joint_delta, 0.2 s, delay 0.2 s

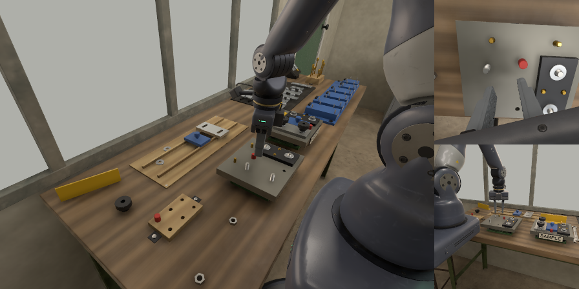R joints 23 30 118 0 32 -42, 345 -123 110, 0 0 -100, 32 -95 0, 32. Torso joints 535. Base. Camera 157 352 438, 48 -69 -54, -81 -58 2

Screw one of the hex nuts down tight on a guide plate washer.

R378499558507443447500
